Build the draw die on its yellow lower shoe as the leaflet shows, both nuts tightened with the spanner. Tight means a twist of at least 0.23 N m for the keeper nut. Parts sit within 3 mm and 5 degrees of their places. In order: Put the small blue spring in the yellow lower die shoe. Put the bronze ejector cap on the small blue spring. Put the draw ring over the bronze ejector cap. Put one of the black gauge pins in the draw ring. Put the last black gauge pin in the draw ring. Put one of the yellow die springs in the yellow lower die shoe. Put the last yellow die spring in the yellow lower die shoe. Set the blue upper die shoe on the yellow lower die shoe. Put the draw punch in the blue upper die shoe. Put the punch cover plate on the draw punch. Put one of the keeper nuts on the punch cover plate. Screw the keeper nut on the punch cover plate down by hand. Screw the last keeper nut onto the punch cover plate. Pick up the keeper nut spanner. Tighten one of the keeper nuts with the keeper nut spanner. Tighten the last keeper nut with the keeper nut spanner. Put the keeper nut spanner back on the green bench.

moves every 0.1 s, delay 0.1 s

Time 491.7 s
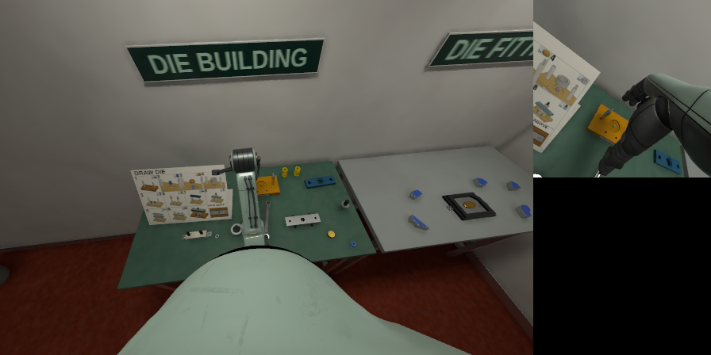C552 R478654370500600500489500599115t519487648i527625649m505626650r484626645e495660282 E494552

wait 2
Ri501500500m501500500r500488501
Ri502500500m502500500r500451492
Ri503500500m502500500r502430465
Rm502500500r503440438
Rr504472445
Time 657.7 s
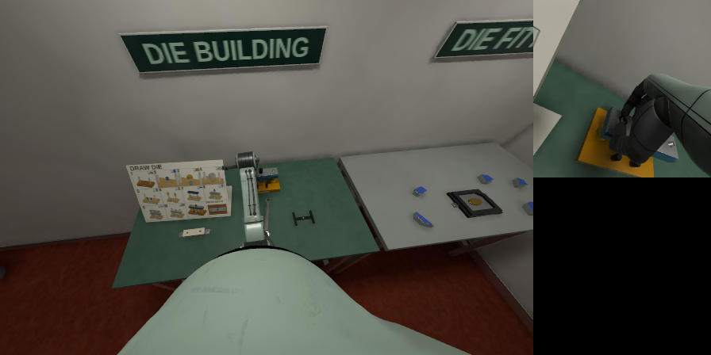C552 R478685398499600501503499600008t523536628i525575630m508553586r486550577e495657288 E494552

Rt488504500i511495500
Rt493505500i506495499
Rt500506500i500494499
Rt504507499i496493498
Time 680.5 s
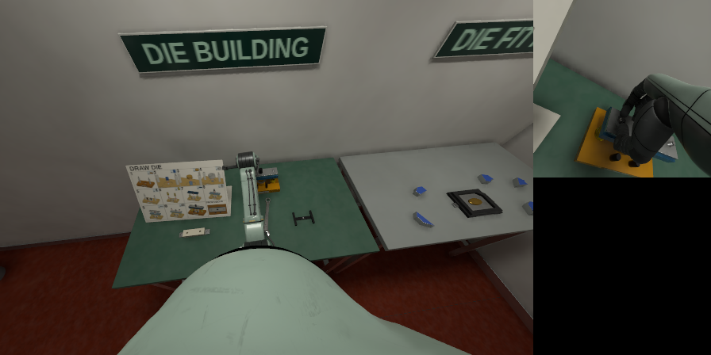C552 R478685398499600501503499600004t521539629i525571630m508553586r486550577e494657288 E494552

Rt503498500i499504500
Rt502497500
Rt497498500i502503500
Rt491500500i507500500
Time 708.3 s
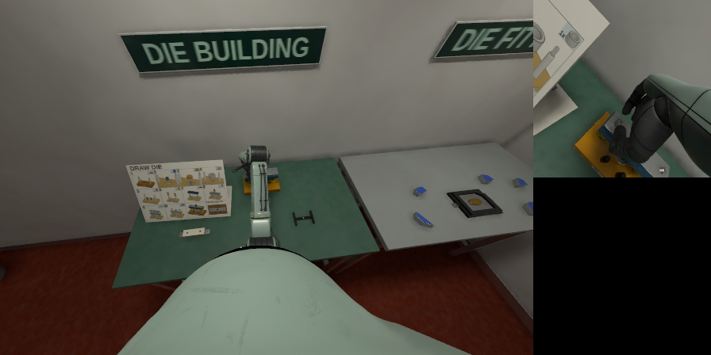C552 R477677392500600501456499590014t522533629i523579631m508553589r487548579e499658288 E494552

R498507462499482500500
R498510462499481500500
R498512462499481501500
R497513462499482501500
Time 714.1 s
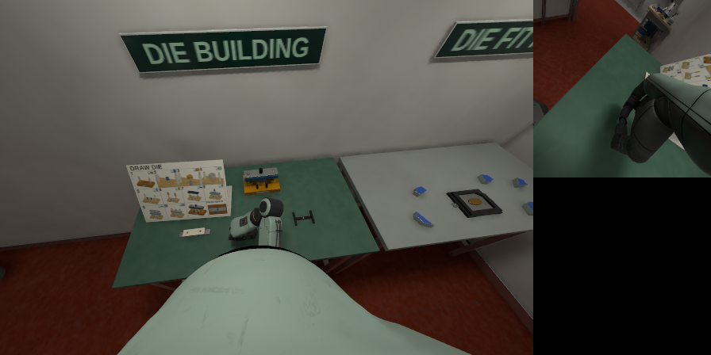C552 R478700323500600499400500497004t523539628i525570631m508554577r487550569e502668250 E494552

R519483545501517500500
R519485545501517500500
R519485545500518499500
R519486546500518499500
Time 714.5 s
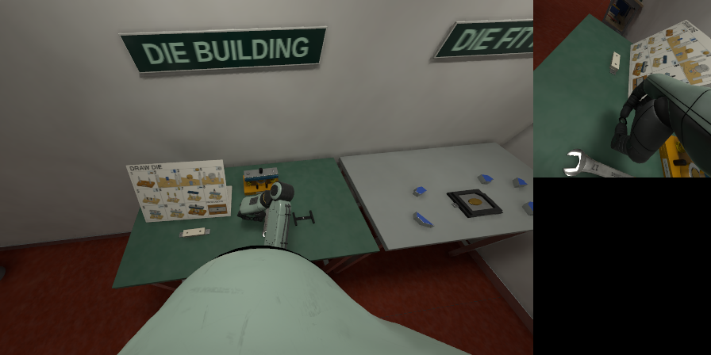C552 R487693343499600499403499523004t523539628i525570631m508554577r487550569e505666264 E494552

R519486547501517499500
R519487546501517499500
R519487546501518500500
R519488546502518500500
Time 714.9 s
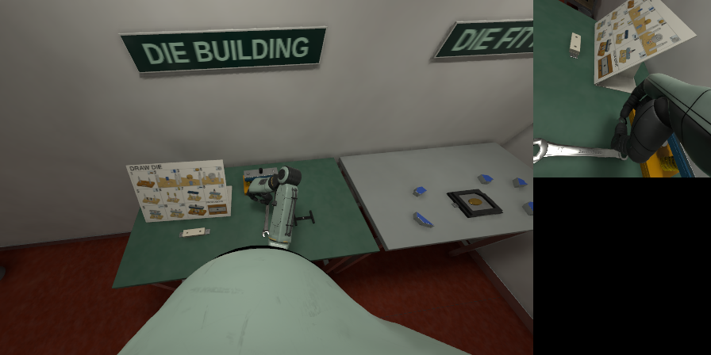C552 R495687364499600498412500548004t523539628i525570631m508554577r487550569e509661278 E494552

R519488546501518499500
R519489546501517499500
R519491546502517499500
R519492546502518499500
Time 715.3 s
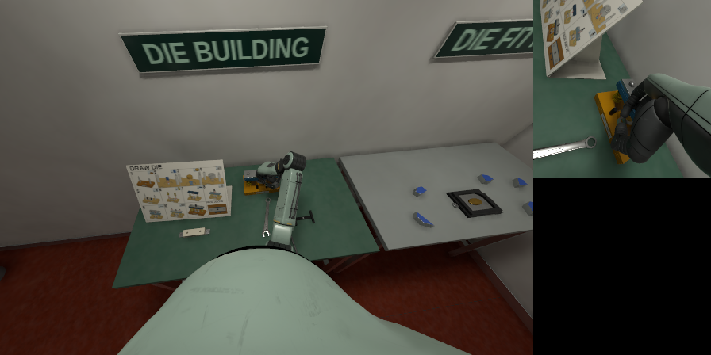C552 R503682382499600499426500567004t523539628i525570631m508554577r487550569e512657288 E494552

R517494544501517500500
R514499535501513500500
R510504523501509499500
R504504511502505499500
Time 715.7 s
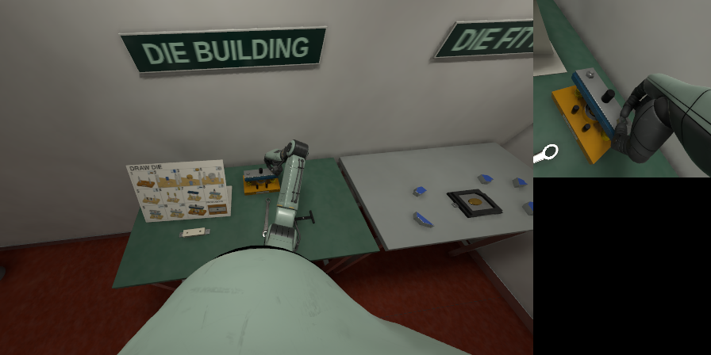C552 R511680401499600499446500584004t523539628i525570631m508554577r487550569e514649300 E494552

R500501503
R499501500501500499500
hold
hold
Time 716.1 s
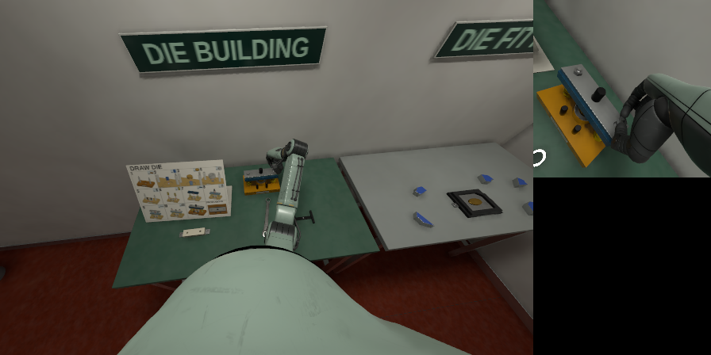C552 R512681404499600500448500585004t523539628i525570631m508554577r487550569e514649300 E494552

R500502499
R499504499
R499505499
R500505499t500503500i500496498
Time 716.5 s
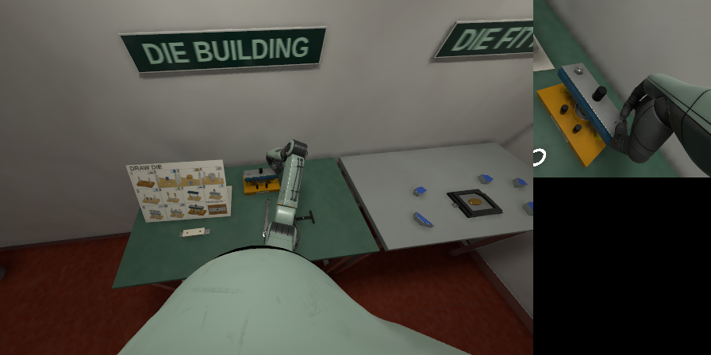C552 R512682404500600500448500585004t523539628i525570631m508554577r487550569e514650300 E494552

R500506500
R500506500t500503499
R500500500
hold
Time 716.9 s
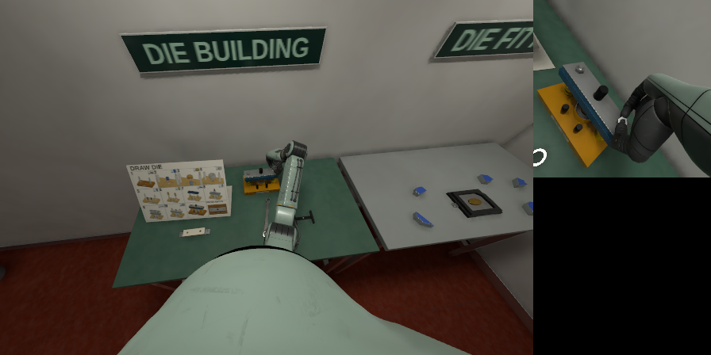C552 R512683404500600500448500585003t523540628i524569630m508554577r487550569e514650300 E494552

hold
hold
hold
hold
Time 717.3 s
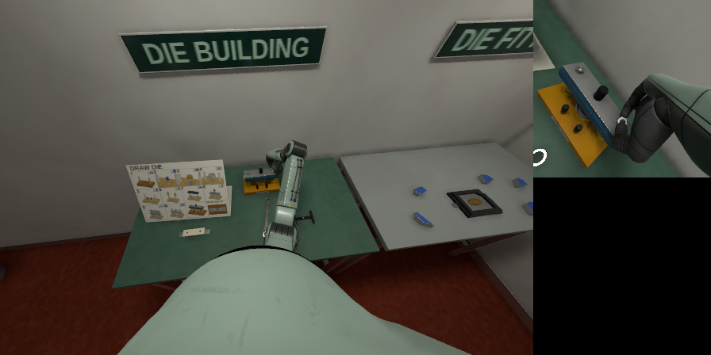C552 R511683403500600500448500585003t522539628i524569630m508554577r487550569e514650300 E494552

R501494500
R504488501
R517487504
R531493507
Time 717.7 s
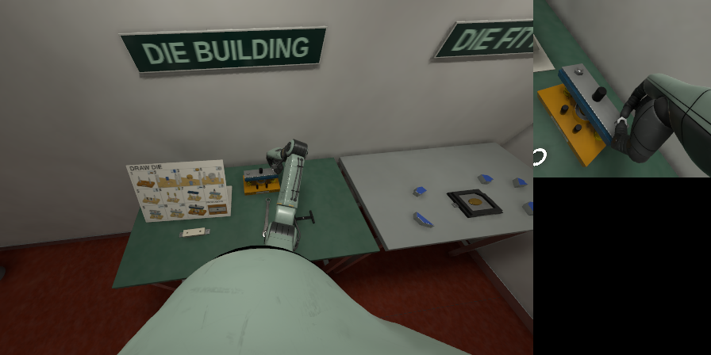C552 R513679404500600500448500585003t522539629i525569630m508554577r487550569e516648301 E494552

R539509509
R539526509
R532539507
R523546505
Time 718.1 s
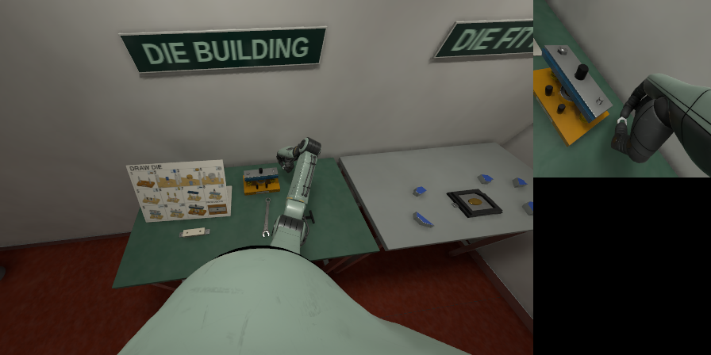C552 R529686407499600500448500585003t522539629i525569630m508554577r487550569e523644305 E494552

R514550502
R508548501
R504539501
R501527500
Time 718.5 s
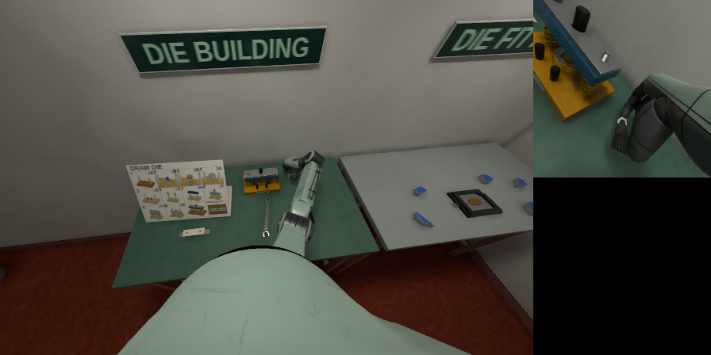C552 R535707408499600499448500585003t522539629i525569630m508554577r487550569e526643306 E494552

R499513500t500504498i500497500
hold
R499500500
hold
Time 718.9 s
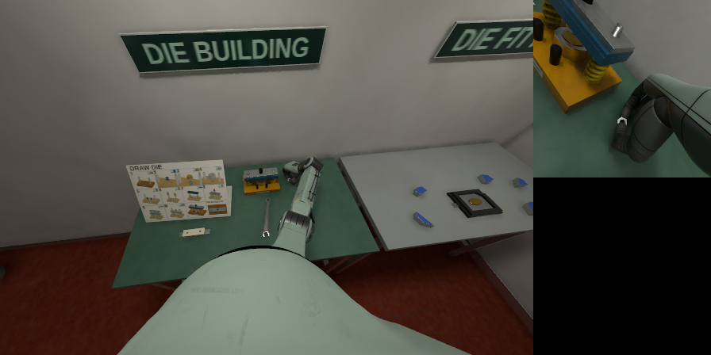C552 R535712409500600500448500585003t522539629i524568631m508554577r487550569e526643306 E494552

hold
R500502500
R500503500
R500504499
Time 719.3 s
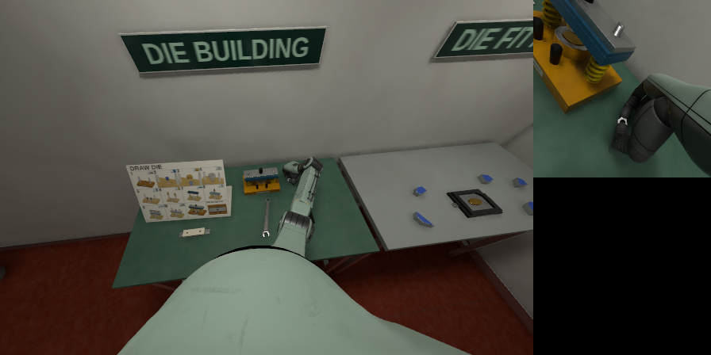C552 R535712409500600500448500585003t522539628i524569631m508554577r487550569e525643306 E494552

R500506499
hold
R500500501500500500500
R499500500
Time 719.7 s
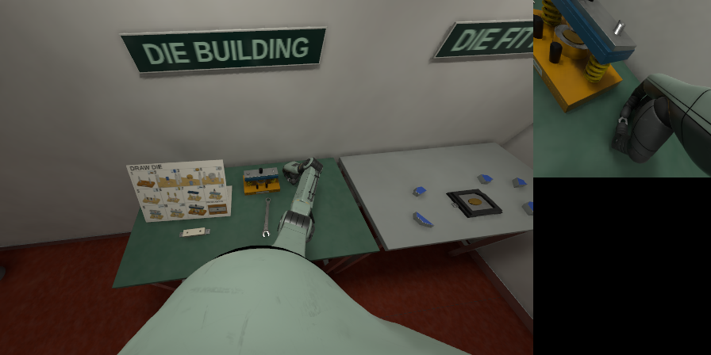C552 R535713409500600501448499585003t522539628i524569631m508554577r487550569e526642306 E494552

hold
hold
R500501499
hold
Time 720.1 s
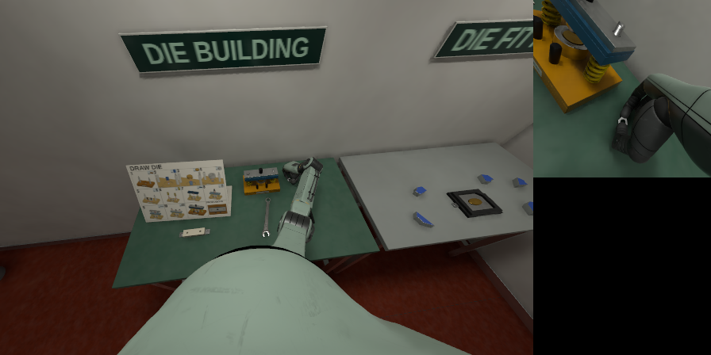C552 R535712409500600501448499585003t522539628i524569631m508554577r487550569e525643306 E494552

Rt502504499i501497498
R500501499t501502499i501498499
Rt499500500i500500501
Rt500499500i500501501
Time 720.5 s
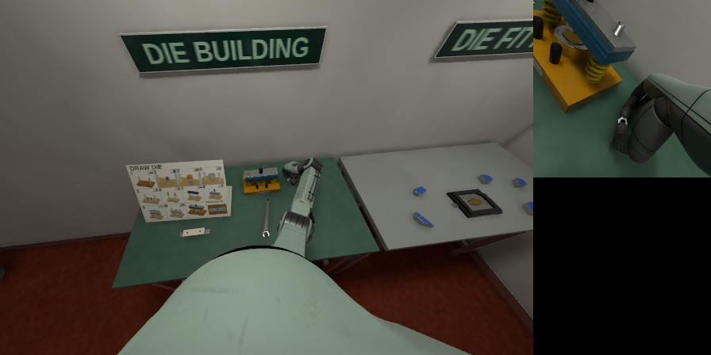C552 R535712409500600501448499585003t522539628i525569631m508554577r487550569e525643306 E494552

hold
Rt500498500i499501499
Rt500498500i499502499
Rt500493501i499506499m500500501r500500501
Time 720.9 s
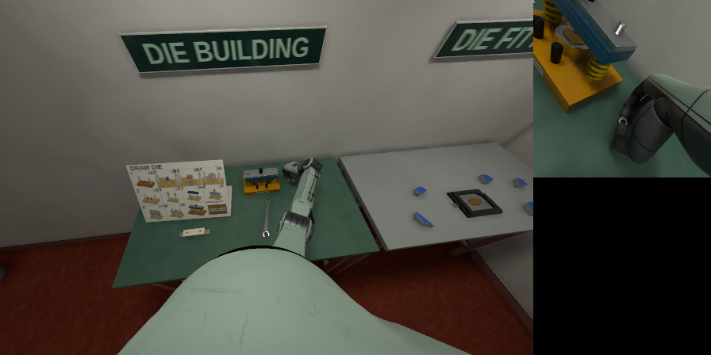C552 R535713409500600500448500585005t522538628i524570631m508554577r487550569e525643306 E494552

Rt501493500i499510499m500499506r500499505
Rt500496500i499507500m500499509r500499507
Rt501500500m500499509r500499507
R499495500t500502500r500499505
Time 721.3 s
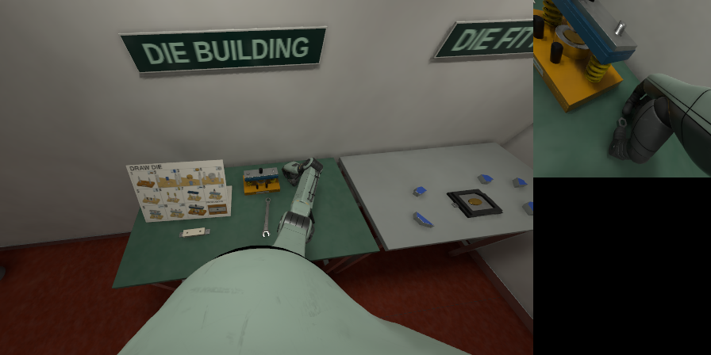C552 R535713409500600501448499585015t522532628i523579630m508552586r487549576e525643306 E494552

R500487500499501500500m500500503r500499503
R501486500499504500500
R502491500500508500500r500500501
R503497500500512500500
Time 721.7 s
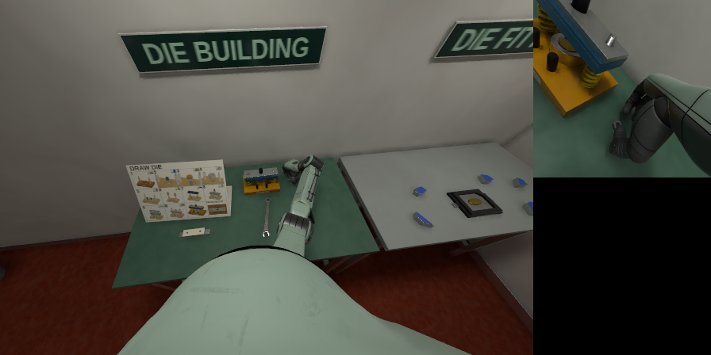C552 R536708409500600500454500589014t522533628i523580631m508552589r487548579e524645304 E494552

R503500501500515500500
R504502501500516500500
R504503500500516499500
R503505500500513499500
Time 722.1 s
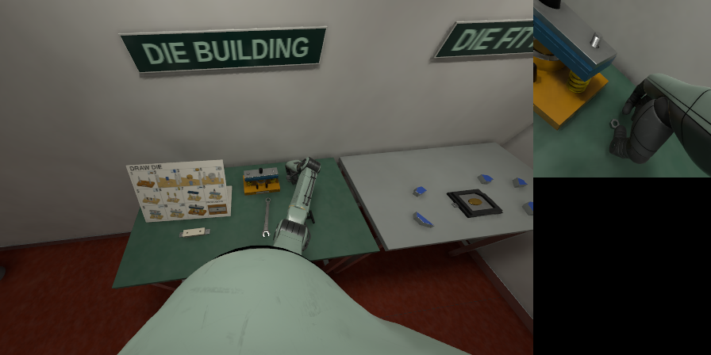C552 R537709409500600500476500597013t522533628i523580631m508552589r487548580e521648300 E494552

R502506500500510500500m500500501
R501505500500506500500
hold
hold
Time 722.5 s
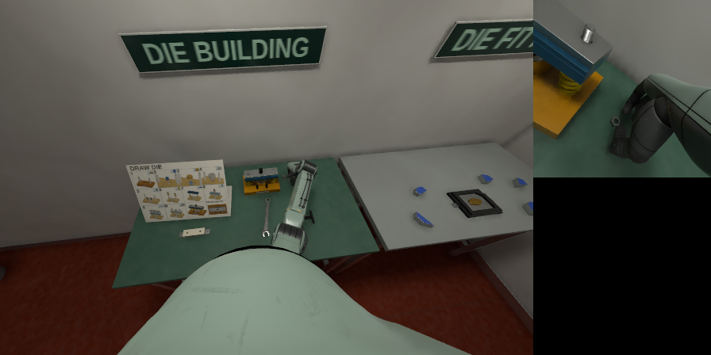C552 R538710409500600500486500599013t522533628i523580631m508552590r487548580e520650298 E494552

hold
R500500500500502500500
R500500500500505500500
R499500499500506500500
R499500499500507500500
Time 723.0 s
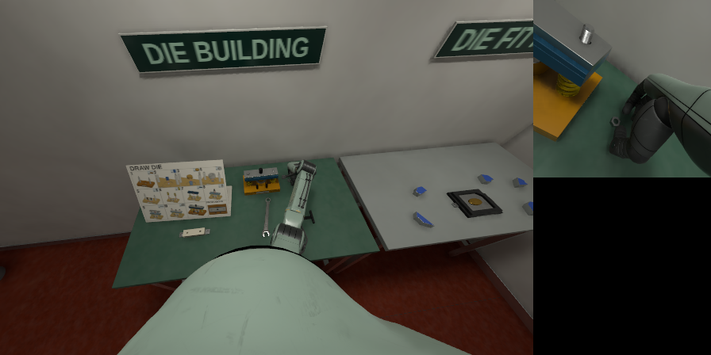C552 R538710409500600500491500600013t522533628i523580631m508552590r487548580e519650297 E494552

R499500499500507499500
R499500499500506499500
R499500500500506500500
R500500500500507500500
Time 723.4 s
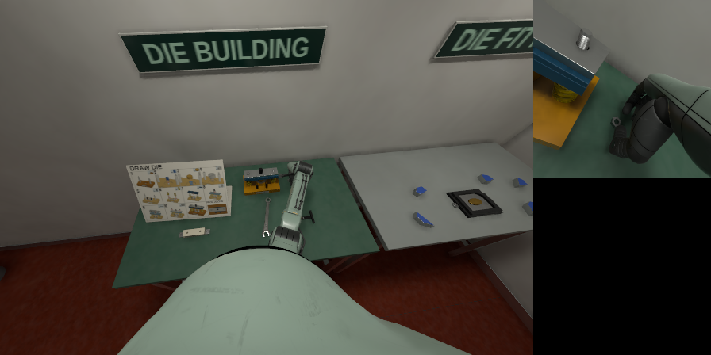C552 R538710409500600500501500600013t522533628i523580631m508552590r487548580e517652296 E494552

R500500500500507500500
R499500499500506500500
R499500499500506500500
R499501500500506500500
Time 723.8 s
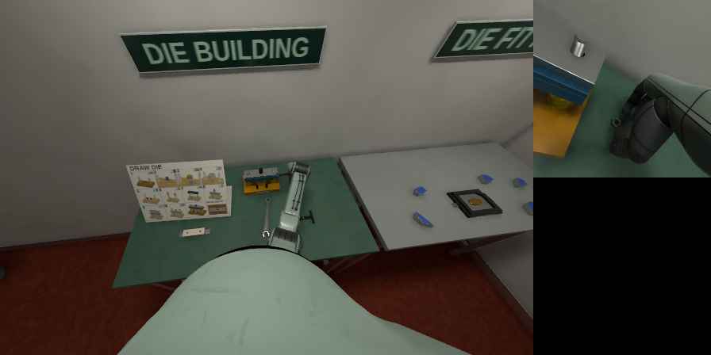C552 R537710408500600500511500599013t522533628i523580631m508552590r487548580e516653295 E494552

R499501500500506499500
R500500499500507499500
R500500500500507500500
R499500500500506500500
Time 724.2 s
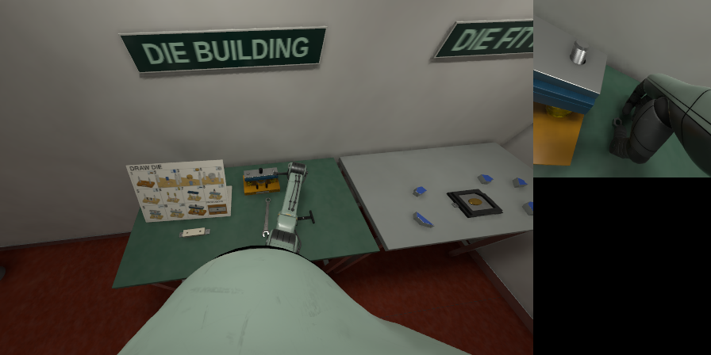C552 R537711408500600500521500598013t522533628i523580631m508552590r487548580e514653294 E494552

R499500500500506500500
R499500500500506500500
R499501499500506500500
R499503499500505500500
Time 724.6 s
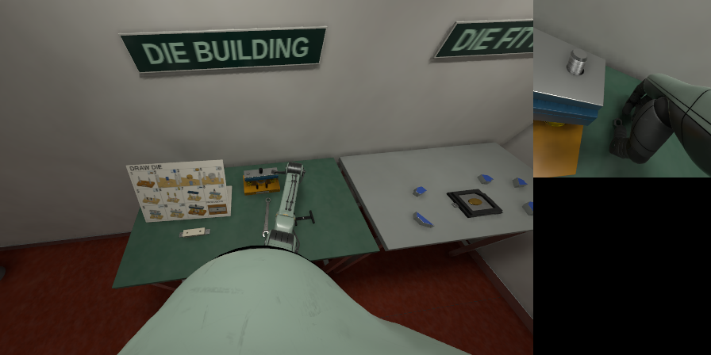C552 R537711408500600500531500595013t522533628i523580631m508552590r487548580e513653294 E494552

R499506499
R500508499
R500506500
hold
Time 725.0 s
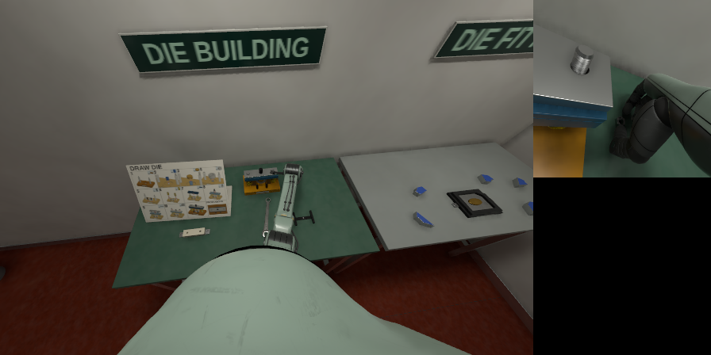C552 R537713408500600500534500594013t522533628i523579630m508552590r487548580e513654294 E494552

hold
Rt500501500i500499500
Rt500505500i500495500
hold
Ri500496500
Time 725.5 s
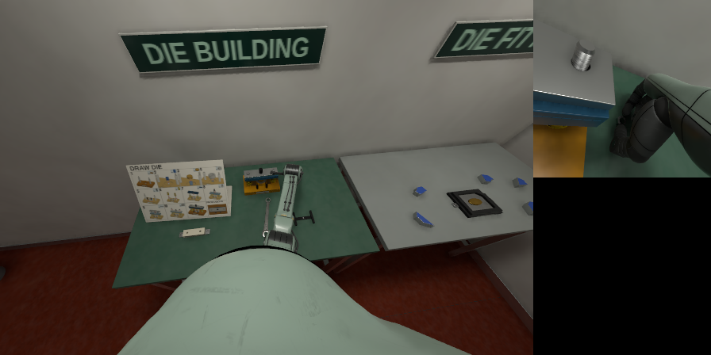C552 R537714408500600500534500594009t522536628i523576630m508552590r487548580e513654294 E494552

Ri500496500
Rt500501500i500496500
Rt500502500i500496500
Rt500498500i500501500
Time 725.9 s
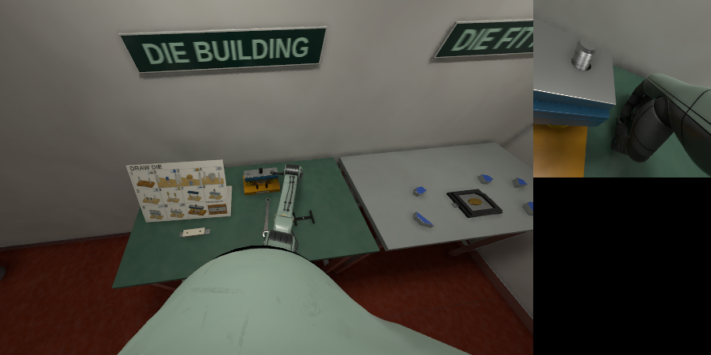C552 R537714408500600500534500594004t522538629i524572630m508552590r487548580e513654294 E494552

R500502499t500500499i500499499m500500498r500500499
Rt500502499i500498499m500499496r500500496
R500502500
R500502500i500497500m500500496r500500496
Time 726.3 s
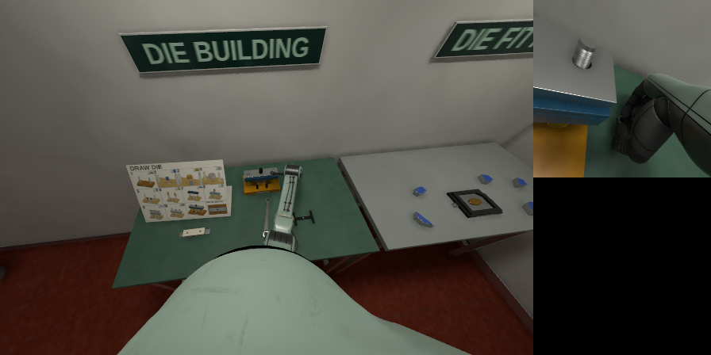C552 R537714408500600500534500594004t522538628i524571629m508552587r487549577e513654294 E494552

Rt500503499m500500496r500500497
R500503500t501503499m500500496r500500497
Rm500500496r500501497
Rm500500496r500501497
